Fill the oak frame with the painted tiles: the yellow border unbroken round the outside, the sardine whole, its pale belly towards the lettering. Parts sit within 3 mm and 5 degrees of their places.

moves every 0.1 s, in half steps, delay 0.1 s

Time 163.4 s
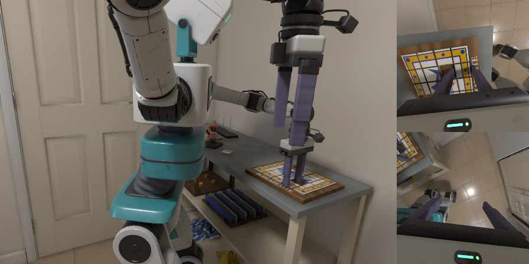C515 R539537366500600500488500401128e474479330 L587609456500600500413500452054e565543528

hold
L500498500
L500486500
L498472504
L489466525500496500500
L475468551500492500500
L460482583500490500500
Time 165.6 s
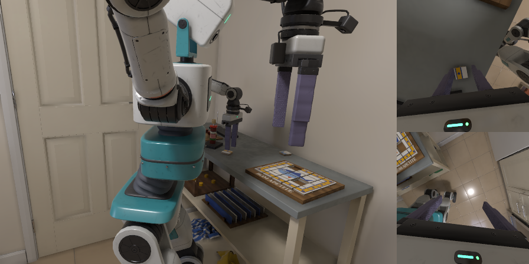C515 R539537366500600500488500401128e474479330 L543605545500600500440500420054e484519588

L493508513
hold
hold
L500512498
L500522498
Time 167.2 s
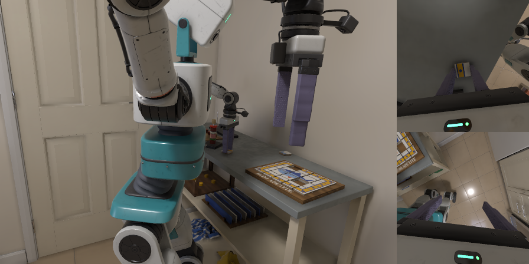C515 R539537366500600500488500401128e474479330 L542609549500600500442500418044e482518588

L539456470502508500500
L563470447500512502500
L583488431498516502500
L592498424500518500500
L594500422500518498500
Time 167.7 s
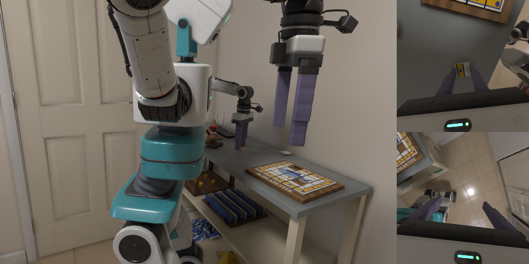C515 R539537366500600500488500401128e474479330 L558602536499600500434499425044e500525588

L592500422500518498500e622536455
L592500422500520498500
L594500424500520498500
L594500422500518498500
L594500422500518498500
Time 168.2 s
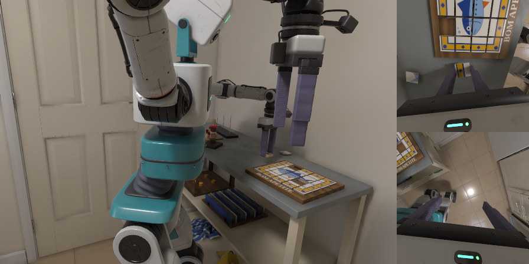C515 R539537366500600500488500401128e474479330 L587602513499600500420499440044e540537570

L590502424500518498500
L580506435500516496500
L563510449500512496500
L543514465498508498500
L524514481
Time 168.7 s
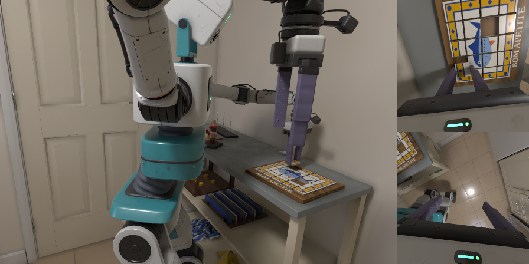C515 R539537366500600500488500401128e474479330 L606604497499600500413499451044e556539551

L509508493500502498500
L502502500
hold
hold
L498508500e500494502
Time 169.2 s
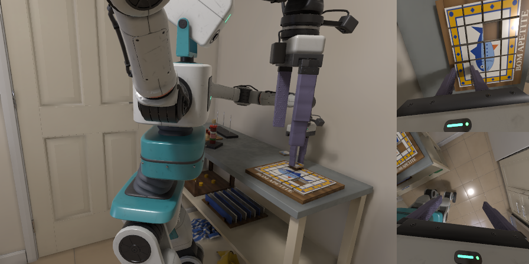C515 R539537366500600500488500401128e474479330 L608605496500600500412500452044e556540550

L498516500
L500514500
L500512502500498500510
hold
L500502500500500500500
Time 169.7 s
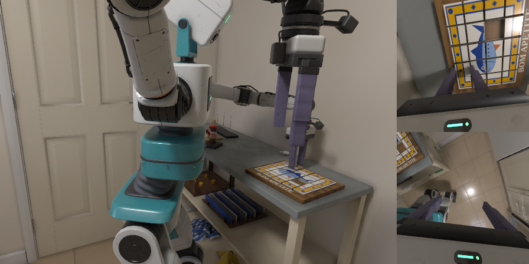C515 R539537366500600500488500401128e474479330 L607608496500600500413500451044e556540551

hold
hold
hold
L500498500
L500484500
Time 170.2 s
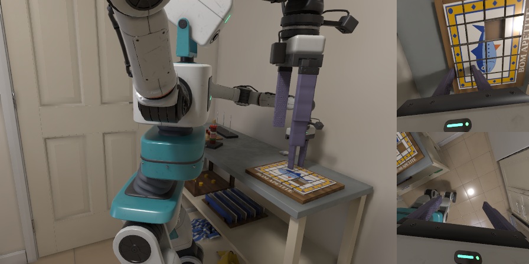C515 R539537366500600500488500401128e474479330 L608608496500600500413500451054e556540551

L500472504500498500500
L505472528500482500500
L512478553498462498500
L517488585496440496500
L519498607496426496500
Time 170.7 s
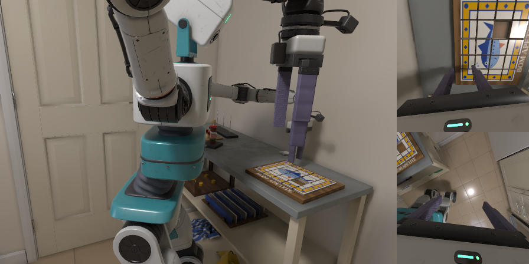C515 R539537366500600500488500401128e474479330 L610602507502600499430500429054e552538557

L522500614498420496500
L524500616498420496500
L522500616500420496500e468488536
L522502612500422496500
L518514595501432494500
